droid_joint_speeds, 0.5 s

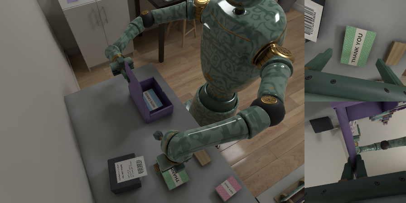R joints 90 33 -89 63 -21 71 59, 624 -59 160, -1 100 0, -100 -1 -1, 8. L joints 117 37 -116 54 -101 100 -110, 643 363 93, 0 -1 -100, -100 4 0, 110. Torso joints 240. Base. Camera 781 513 799, -24 -52 -82, -89 46 -3

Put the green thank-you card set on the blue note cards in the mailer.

[0.00, 0.00, 0.00, 0.00, 0.00, 0.00, 0.00, 1.00, -0.12, 0.04, 0.03, 0.05, 0.00, -0.15, 0.09, 0.00, 0.000, 0.000, 0.000, 0.000]
